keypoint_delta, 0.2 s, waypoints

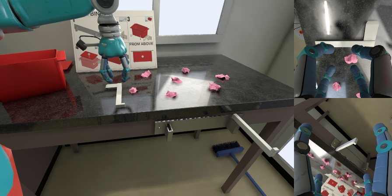R 403 167 138, -7 85 52, -99 0 -13, 126, tips 0 -73 123, 72 0 123, 0 72 123, -72 0 123. L -103 192 414, 1 100 1, -80 0 60, 46, tips 0 29 123, 29 0 123, 0 -30 123, -30 0 123. Base. Head 40 34. Camera 1131, 0 56 83, 100 0 0

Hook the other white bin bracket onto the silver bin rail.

R500500500i500500500r500500500 L500525500499501499499501499t500501500i501500500m500500500r499500500 B500500500
